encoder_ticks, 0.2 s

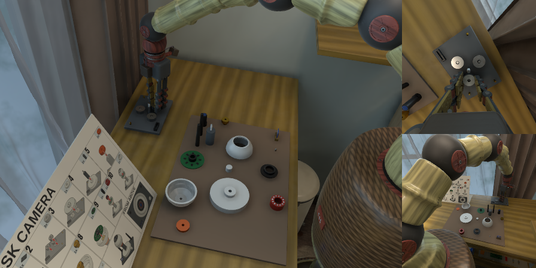R joints 33 58 21 49 0 52 -84, 680 -423 42, 0 0 -100, 78 -63 0, 29. Torso joints 271. Camera 541 537 829, -2 -72 -69, -100 -4 6
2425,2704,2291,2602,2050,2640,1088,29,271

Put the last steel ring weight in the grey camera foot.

2425,2708,2291,2600,2050,2637,1087,18,271
